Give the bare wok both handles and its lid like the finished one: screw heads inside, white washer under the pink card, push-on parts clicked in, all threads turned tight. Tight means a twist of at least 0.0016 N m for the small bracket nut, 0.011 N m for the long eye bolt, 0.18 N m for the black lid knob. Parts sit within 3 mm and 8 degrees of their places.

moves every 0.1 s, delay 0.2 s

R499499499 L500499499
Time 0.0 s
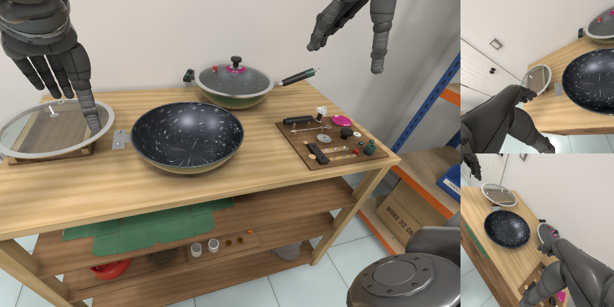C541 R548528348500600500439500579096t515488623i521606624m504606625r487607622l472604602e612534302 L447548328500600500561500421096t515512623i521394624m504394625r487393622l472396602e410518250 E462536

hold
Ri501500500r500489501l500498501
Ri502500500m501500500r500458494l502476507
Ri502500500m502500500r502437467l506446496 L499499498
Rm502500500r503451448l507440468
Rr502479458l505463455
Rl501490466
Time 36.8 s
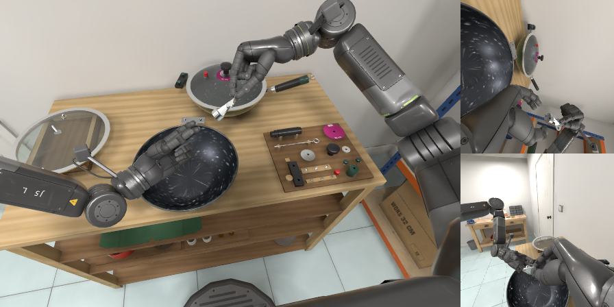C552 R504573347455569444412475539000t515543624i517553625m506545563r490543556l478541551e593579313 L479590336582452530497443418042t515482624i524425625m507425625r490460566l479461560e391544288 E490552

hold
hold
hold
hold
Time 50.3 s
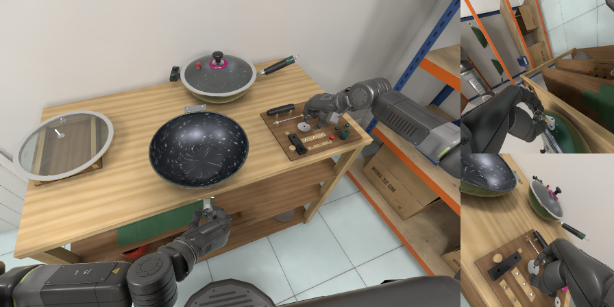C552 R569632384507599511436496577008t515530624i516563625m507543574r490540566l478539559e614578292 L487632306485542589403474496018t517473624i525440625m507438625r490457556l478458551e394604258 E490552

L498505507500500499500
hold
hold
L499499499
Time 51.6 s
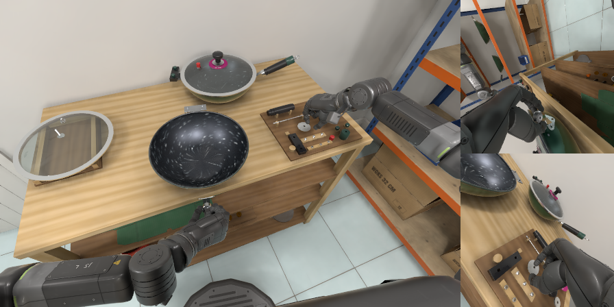C552 R569632384507599510436496577008t515530624i516563625m507543574r490540566l478539559e614578291 L486635309486546588403478496018t516473624i524441625m506438625r490457556l478458551e393604257 E490552

hold
hold
R498498500
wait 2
R499499499
hold
Rt500499501i499503501
Rt500490502i499513502
Rt500475502i499527501
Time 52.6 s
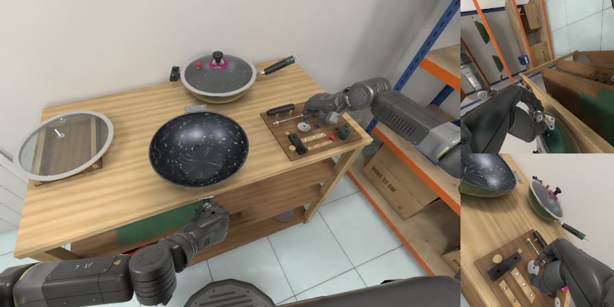C552 R569632385507599510436496577009t515530624i515564626m507543574r490540566l478539559e614579292 L486635309486546588403478496018t516473624i524441625m506438625r490457556l478458551e393604257 E490552

Rt500465499i500535498
Rt500469497i500528496
Ri501515497
Rt500492498
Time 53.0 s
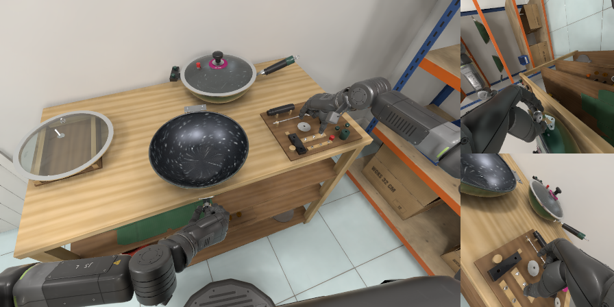C552 R569632385507599510436496577054t515501626i515596626m507543574r490540566l478539559e614579292 L486635309486546588403478496018t516473624i524441625m506438625r490457556l478458551e393604257 E490552

hold
hold
R499522499t500509501i499495501e497505501
R499542499t500515501i499490501
R499535498t500514499i500488501
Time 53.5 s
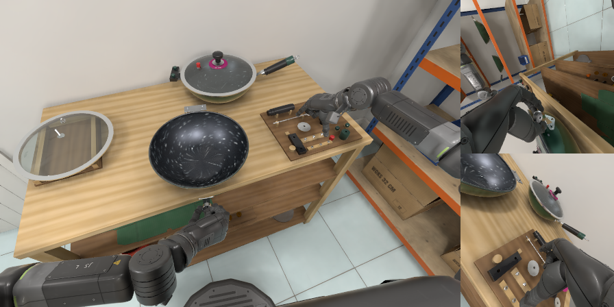C552 R569632385507599510436496577072t515488623i515606624m507543574r490540566l478539559e614579292 L486635309486546588403478496018t516473624i524441625m506438625r490457556l478458551e393604257 E490552

R499511500t500511494i500487494
Rt500511487i500487488
R499498499t501510485i501487484
Rt501509489i501489489
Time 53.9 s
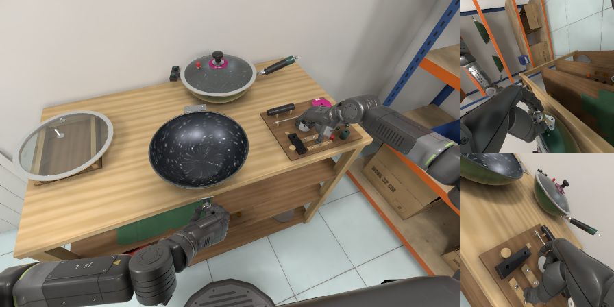C552 R569644384507599510436497577043t515507621i515587622m507543574r490540566l478539559e612582292 L486635309486546588403478496018t516473624i524441625m506438625r490457556l478458551e393603257 E490552

Rt502511494i502490495
Rt501510498i501491499
Rt501511499i501489500
Ri501494500
